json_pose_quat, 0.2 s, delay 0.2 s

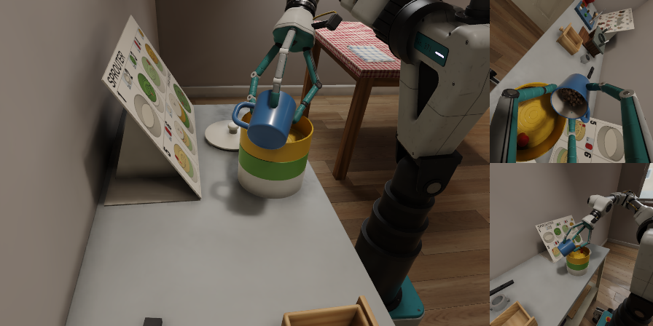R 390 70 1047, 26 70 -67, 93 2 37, 70, tips 0 -40 199, 35 20 200, -38 23 199. Camera 504 636 1336, -9 -81 -58, -100 7 6
{"arm": {"position": [0.390, 0.070, 1.047], "rotation": [0.140, -0.587, -0.699, -0.384], "gripper": 0.070, "thumb": [0.000, -0.040, 0.199], "index": [0.035, 0.020, 0.200], "middle": [-0.038, 0.023, 0.199]}}

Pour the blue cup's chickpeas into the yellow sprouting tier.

{"arm": {"position": [0.385, 0.060, 1.044], "rotation": [0.181, -0.546, -0.650, -0.498], "gripper": 0.055, "thumb": [0.000, -0.016, 0.194], "index": [0.006, 0.003, 0.192], "middle": [-0.006, 0.004, 0.192]}}
